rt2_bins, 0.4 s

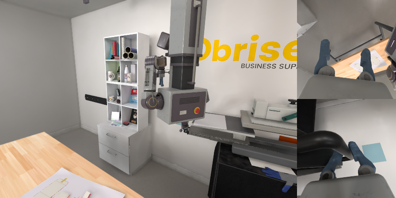R 449 -435 953, 32 -46 -83, 81 59 -2, 9. L 311 -15 1513, 0 -5 -100, -94 33 -1, 72. Base. Camera -783 613 1671, 88 -41 -22, -42 -91 1

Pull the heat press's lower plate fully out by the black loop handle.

0 136 135 128 128 128 128 254 128 128 128 128 128 128 0 128 128 128
